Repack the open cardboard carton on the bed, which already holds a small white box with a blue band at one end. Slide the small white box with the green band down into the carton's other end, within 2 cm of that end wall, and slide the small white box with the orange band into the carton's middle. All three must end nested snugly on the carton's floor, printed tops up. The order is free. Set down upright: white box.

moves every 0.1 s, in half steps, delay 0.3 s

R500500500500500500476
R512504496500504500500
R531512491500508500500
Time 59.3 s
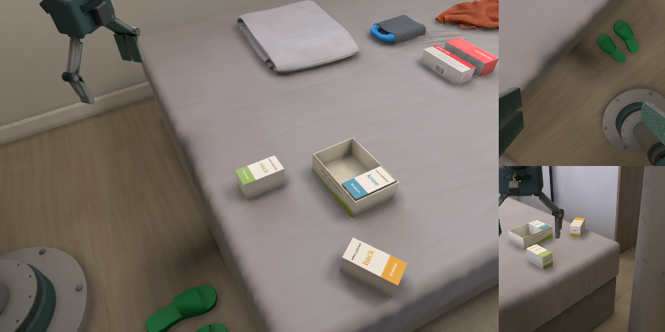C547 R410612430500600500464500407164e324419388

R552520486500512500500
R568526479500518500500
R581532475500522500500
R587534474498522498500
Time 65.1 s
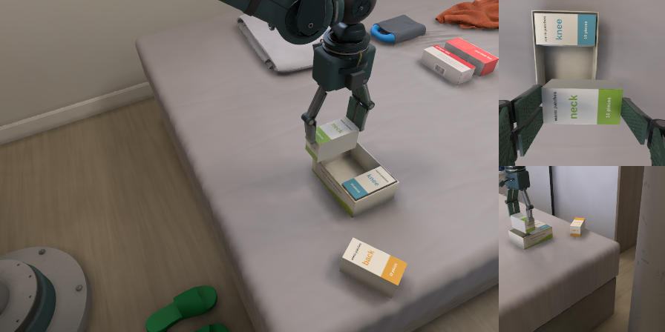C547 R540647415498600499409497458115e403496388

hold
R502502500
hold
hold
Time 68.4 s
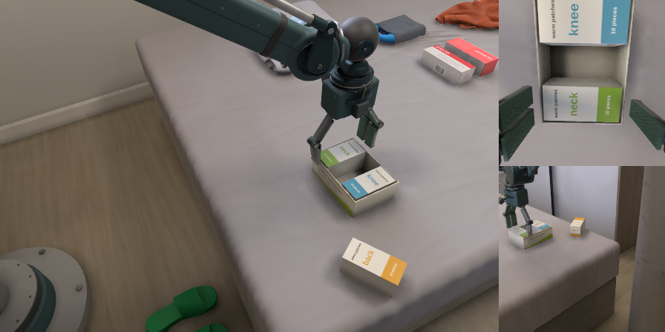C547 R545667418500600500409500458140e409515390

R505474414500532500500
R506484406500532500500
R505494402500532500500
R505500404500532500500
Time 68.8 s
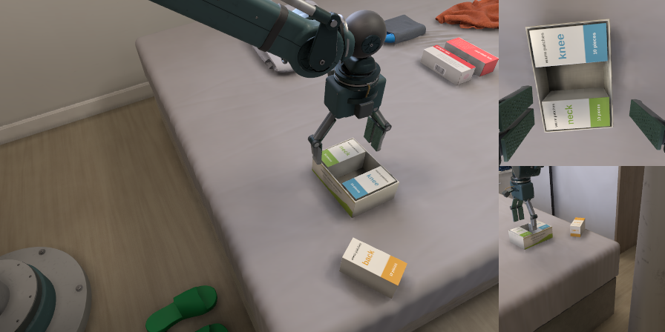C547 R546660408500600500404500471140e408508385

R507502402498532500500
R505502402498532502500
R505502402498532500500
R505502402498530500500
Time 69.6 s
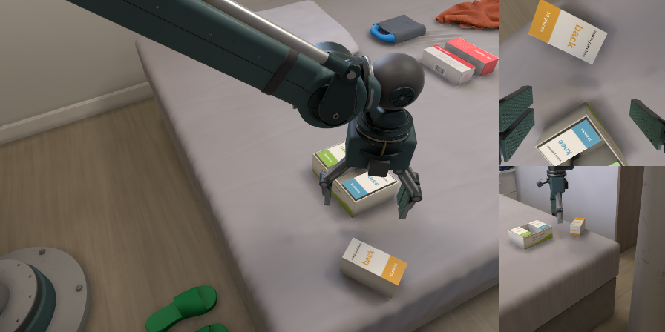C547 R548658365500600500402500520140e410506363

R503500443498532498500
R502500461498528498500
R501500482496516501500
R501502494498506500500
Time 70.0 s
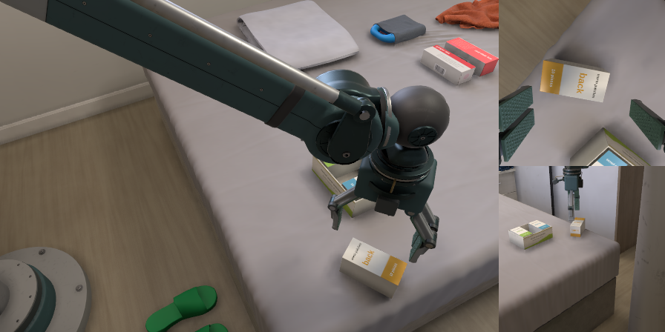C547 R549658345500600501410499544140e410508353

hold
hold
R498500502
hold
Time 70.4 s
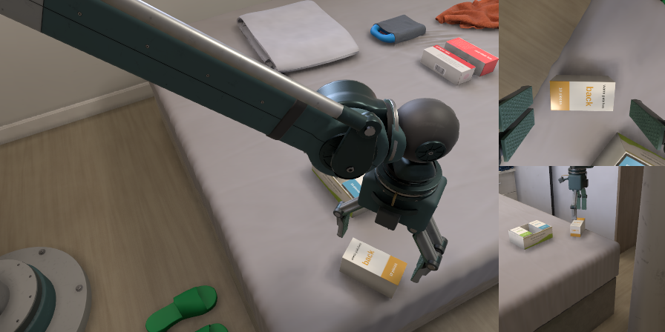C547 R550658340500600500417500556140e410509350

hold
hold
hold
R498516502
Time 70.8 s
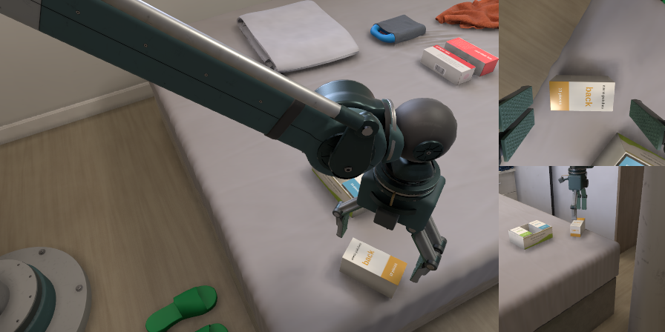C547 R549658340500600500417500556140e410508350

R498532502
R500540500
R502538500
R502532500
R500522500
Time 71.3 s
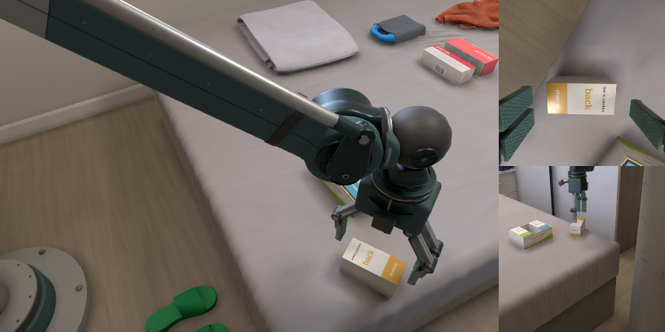C547 R549663340500600500417500556140e411510351

R498512500
hold
R500500500
hold
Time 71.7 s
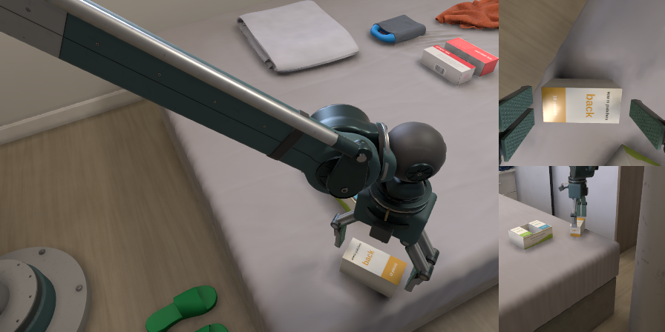C547 R549669340500600500417500556140e412516350

hold
hold
R502500500
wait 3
R500500500500500500472
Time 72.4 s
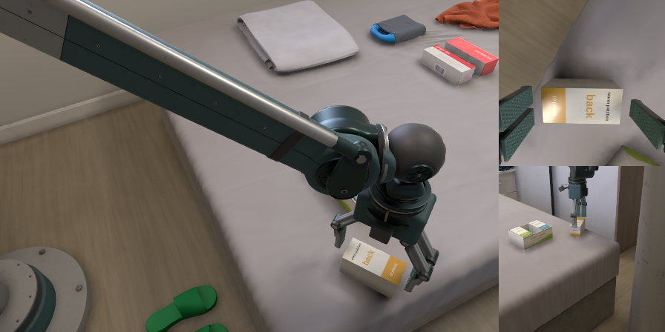C547 R549670340500600500417500556140e412516350

hold
hold
hold
hold
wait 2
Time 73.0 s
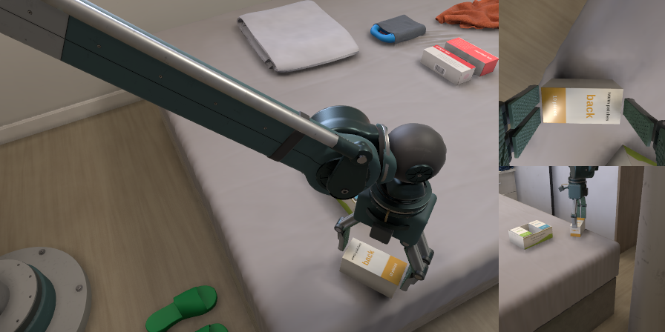C547 R549670340500600500417500556116e412516350

R500500500500500500496
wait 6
R501484504500492500500
R500468512500484500500
R500452526500476500500
R502442540500470500500
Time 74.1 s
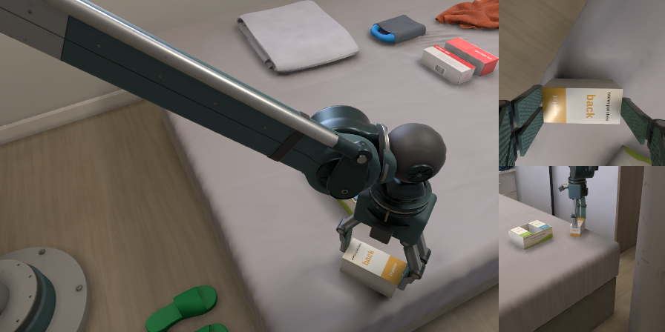C547 R549669340500600500417500556115e412516350

R501430559500468500500
R503432572500468500500
R503440585500468500500
R503454595500468500500
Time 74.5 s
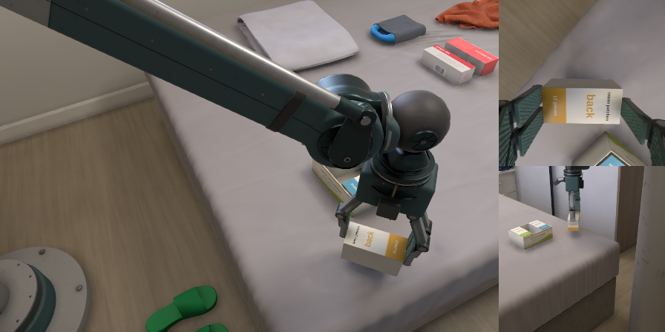C547 R550660346500600500409500541115e410509353

R502470601500468500500
R504486603502470500500
R504494605502470500500
R504500605502468500500
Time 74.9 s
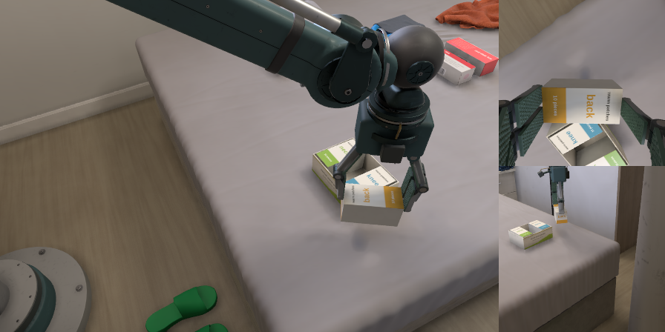C547 R550646367500600499401500513115e408501363

R503508597502468500500
R503514585502468500500
R502518566502468498500
R501520546502470500500
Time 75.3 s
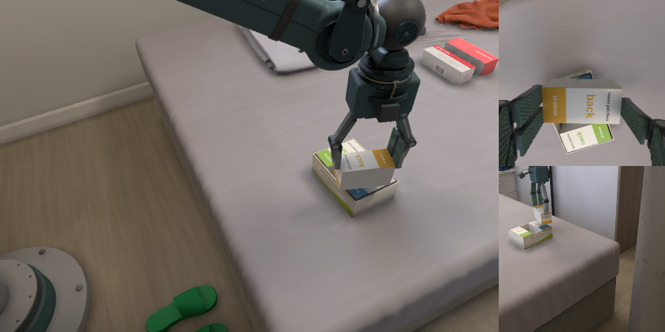C547 R551645390500600499401499489115e408502374

R500518526502472500500
R502512512502478500500
R500504502502488500500
hold
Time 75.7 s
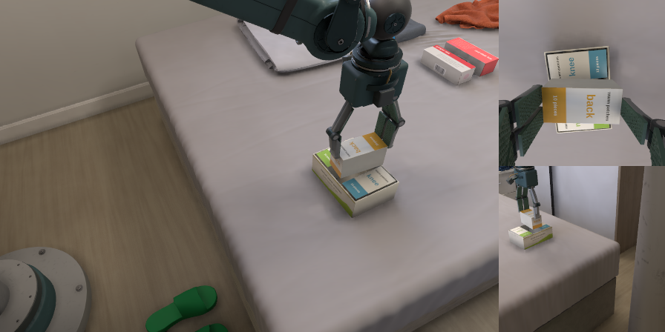C547 R552649403500600499406500465115e408507382

hold
R500500500500500500500
hold
R500506500
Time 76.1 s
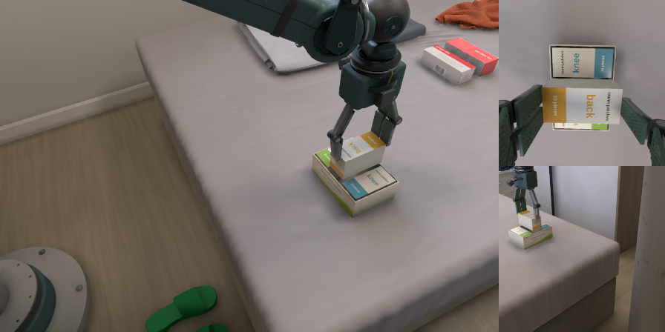C547 R552650404500600500409500458115e409508382

R498510502
R500516502
R500518500
R500526500
R500532500
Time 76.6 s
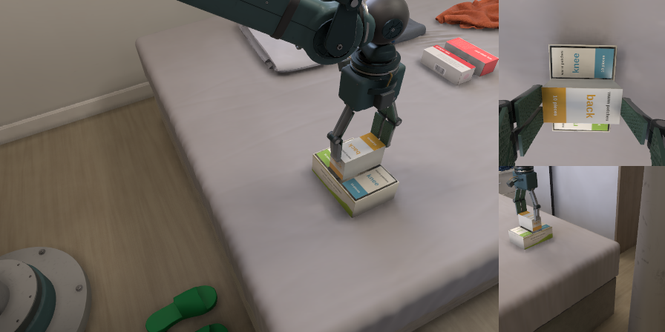C547 R552651404500600500409500457115e409509382

R500538500
R500538500
R500534500
R500530500
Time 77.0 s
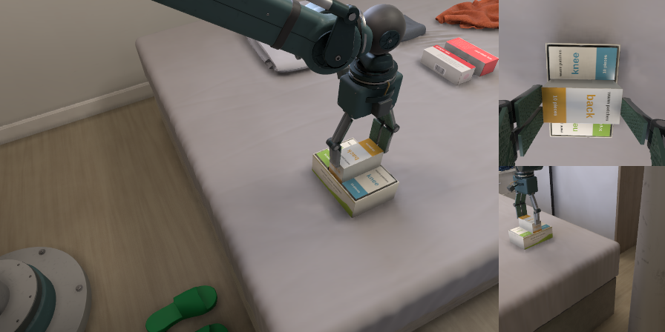C547 R552657404500600500409500458115e410512383

R500522500
R500516500
R500508500
hold
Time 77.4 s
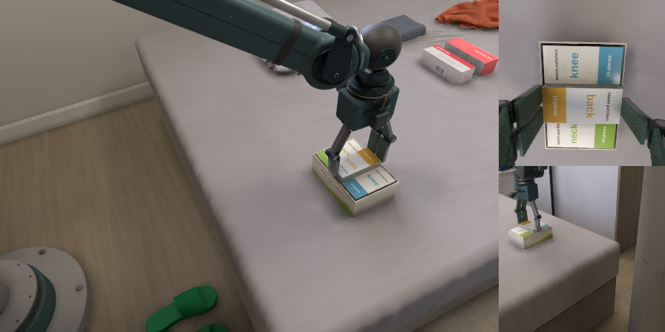C547 R552665404500600500409500458115e411518383

hold
R500500500500500502525
hold
R500500500500500500500
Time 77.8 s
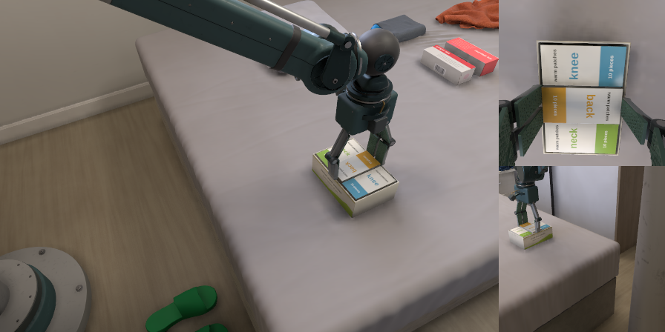C547 R552667404500600500410500457115e412519383

hold
hold
hold
hold
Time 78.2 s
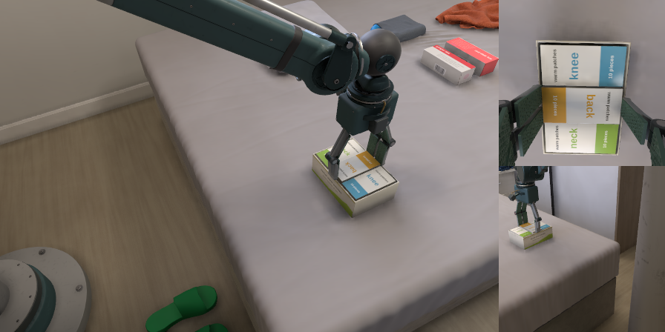C547 R552667404500600500410500457117e412520383

hold
R500482498
R498460498
R492440499
R486430498
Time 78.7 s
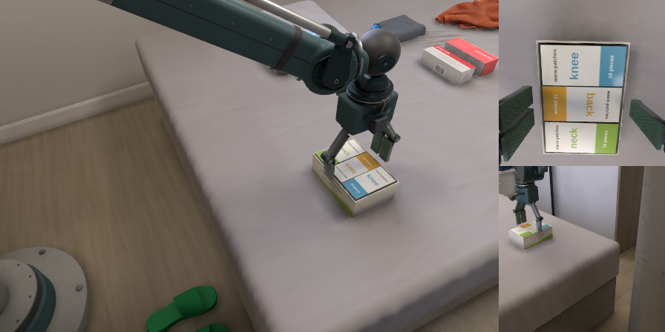C547 R552667404500600500410500457140e412520383

R475420496
R469420495
R465428495
R463440494
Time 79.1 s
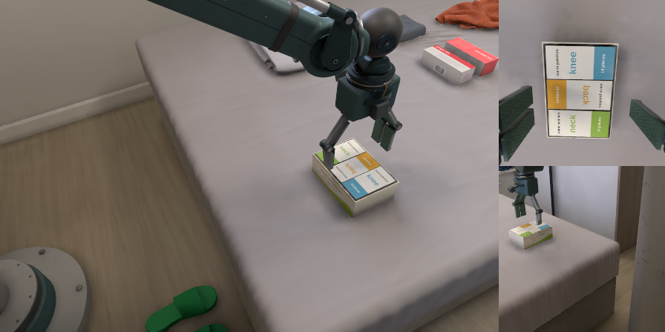C547 R550655404500600500410500457140e409509382

R469454495
R479468497
R490486500
R496496499
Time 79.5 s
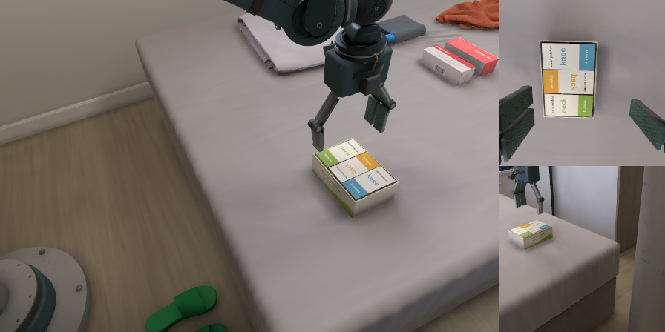C547 R542639403501600500410501457140e402491381

hold
hold
hold
hold
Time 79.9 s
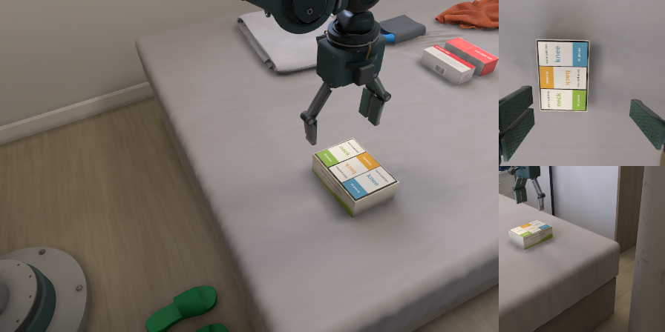C547 R539635402501600500410501457140e400486381

hold
hold
hold
hold
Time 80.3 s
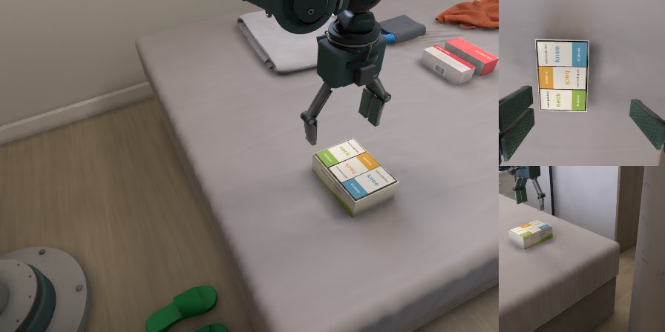C547 R539635402500600500410500457140e400487381

hold
hold
hold
hold
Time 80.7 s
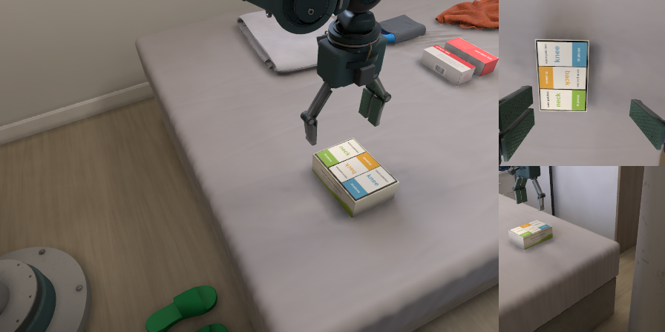C547 R539635402500600500410500457140e400487381

done
